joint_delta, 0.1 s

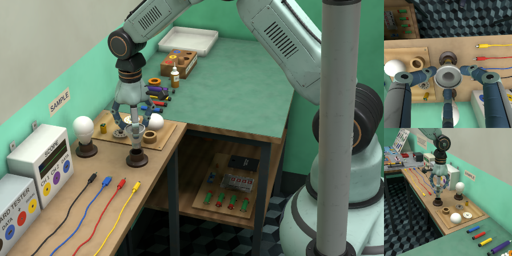R joints -5 33 92 -1 48 -70, 525 47 116, -1 0 -100, 25 97 0, 51, tips 0 -33 146, 30 17 146, -29 16 146. Torso joints 286. Camera -241 869 828, 48 -69 -54, -82 -57 0

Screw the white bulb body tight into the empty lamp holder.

R500500500500500500485t500511497i486491496m511493496
